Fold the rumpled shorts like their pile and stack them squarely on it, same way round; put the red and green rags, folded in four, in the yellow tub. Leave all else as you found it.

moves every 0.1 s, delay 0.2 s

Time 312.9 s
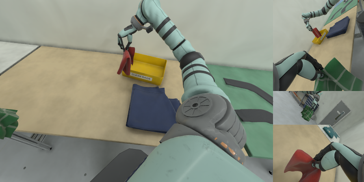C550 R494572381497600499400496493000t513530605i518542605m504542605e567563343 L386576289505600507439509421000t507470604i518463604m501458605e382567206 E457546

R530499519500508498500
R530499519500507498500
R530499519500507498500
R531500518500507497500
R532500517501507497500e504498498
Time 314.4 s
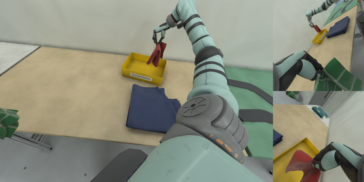C550 R539575409505600499404505529000t513530605i518541605m504542605e577556340 L386577289505600507439509421000t507470604i518463604m501458605e382567206 E457546

hold
hold
hold
R499498497
hold
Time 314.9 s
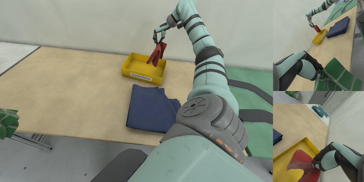C550 R539575409505600499404505529000t513530605i518541605m504542605e577556340 L386577289505600507439509421000t507470604i518463604m501458605e382567206 E457546

R499497497
hold
R500498498
hold
hold
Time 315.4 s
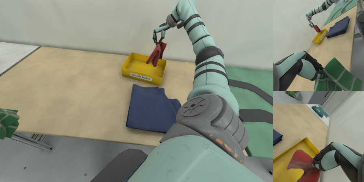C550 R539575409505600499404505529000t513530605i518541605m504542605e577556340 L386577289505600507439509421000t507470604i518463604m501458605e382567206 E457546

hold
hold
hold
hold
R504498497
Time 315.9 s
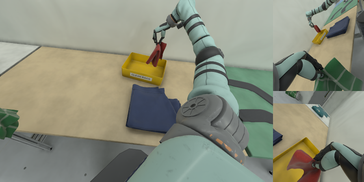C550 R539575409505600499404505529000t513530605i518541605m504542605e577556340 L386577289505600507439509421000t507470604i518463604m501458605e382567206 E457546

R508498495500499500500
R512497493
R516497492500498499500
R519497492500497499500
R520497491
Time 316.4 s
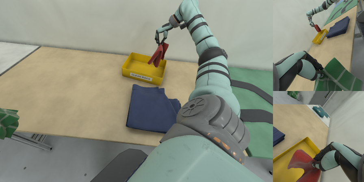C550 R544575407505600499404506527000t513530605i518541605m504542605e581555338 L386577289505600507439509421000t507470604i518463604m501458605e382567206 E457546

R520497491499498500500
R520498491499497499500
R520498491500497499500
R519498491500497499500
R520499492500497499500
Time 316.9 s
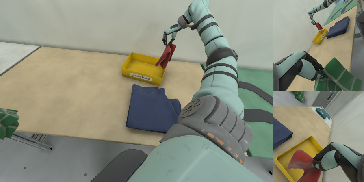C550 R555574403506600499403506522000t513530605i518541605m504542605e587554334 L386577289505600507439509421000t507470604i518463604m501458605e382567206 E457546

R520499492
R521500491499499499500
R522503491
R522506491500500499500
R520509492
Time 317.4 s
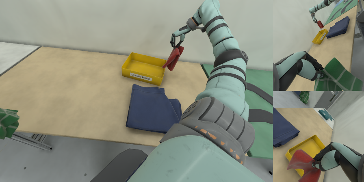C550 R567576399507600498402507519000t513530605i518541605m504542605e592553330 L386577289505600507439509421000t507470604i518463604m501458605e382567206 E457546

R514511493500500499500
R508513495499500498500
R503516497499500497500
R500520498
R500520498500500498500
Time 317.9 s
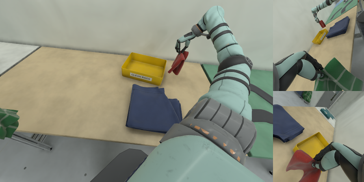C550 R573583397510600498402510519000t513530605i518541605m504542605e595557327 L386577289505600507439509421000t507470604i518463604m501458605e382567206 E457546

R499518498500500497500
R494514500500500496500
R487511502499500496500
R481509504499500496500
R478508505500500496500
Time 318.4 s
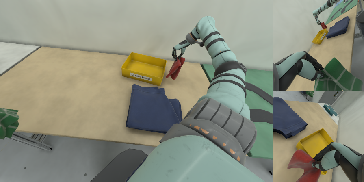C550 R571594398516599497403516518000t513530605i518541605m504542605e594562328 L386576289505600507439509421000t507470604i518463604m501458605e382567206 E457546

R478508505500500496500
R480508504500500496500
R481508503500500496500i497478488
R482509503500500496500
R482509504499500496500
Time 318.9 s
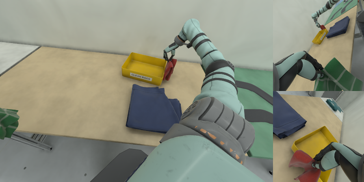C550 R560599401524597496405524518000t513530605i518541605m504542605e588565332 L386577289505600507439509421000t507470604i518463604m501458605e382567206 E457546

R481509504499500496500
R481509504500500496500t505536481
R482509504500500496500
R483509503500500496500
R482509503500500496500
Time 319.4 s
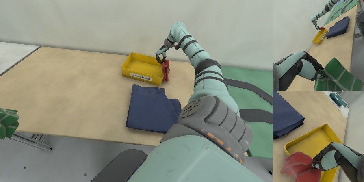C550 R550606404532595494407532517000t513530605i518541605m504542605e579568337 L386577289505600507439509421000t507470604i518463604m501458605e382567206 E457546

R483508503500500497500
R486507503500500497500
R489505502500500497500
R492502500
R496500499
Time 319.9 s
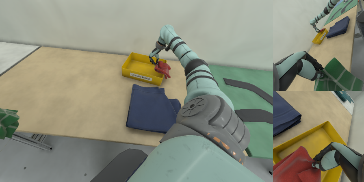C550 R542611407538592493409539517000t513530605i518541605m504542605e571570341 L386577289505600507439509421000t507470604i518463604m501458605e382567206 E457546

hold
hold
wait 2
R498499498
R496500499500501499500
R493501500500501498500
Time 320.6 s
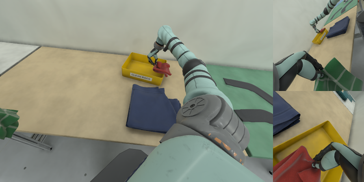C550 R540612407538592493410539517000t513530605i518541605m504542605e570570341 L386577289505600507439509421000t507470604i518463604m501458605e382567206 E457546

R491502500500501498500
R490503500499502498500
R488504500499502498500
R489505500500502497500
R489505500
